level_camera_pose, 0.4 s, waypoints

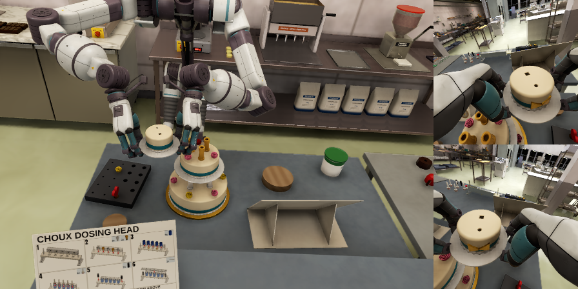R -214 703 872, 35 94 -2, -2 -2 -100, 31, tips 20 33 153, 29 85 155, 6 83 154. L -79 702 898, -31 94 -16, -41 2 91, 36, tips 18 -31 153, 30 -89 155, 6 -86 154. Base. Camera 1021, 5 61 79, 100 -8 0
R446676468535594498498498400031t500500500i500500500m500500500 L480676474469594484459502591036t500500500i500500500m500500500 B500500500

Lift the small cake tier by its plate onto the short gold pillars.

R475677489534594493482499402029t502500500i501498499 L508677489467594491476501597033t503498500i500502500
